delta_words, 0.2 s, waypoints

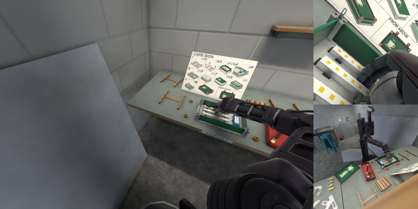R 376 509 486, 5 99 11, 47 -12 87, 16, tips 12 26 104, 22 55 105, 6 55 105, -9 36 47, -18 35 42. Base. Head -28 42. Camera 1349, 0 67 74, 100 0 0

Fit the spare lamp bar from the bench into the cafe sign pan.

R right 0 open 2t500498500i499500500m500500500r500500503l500499501 B500500500
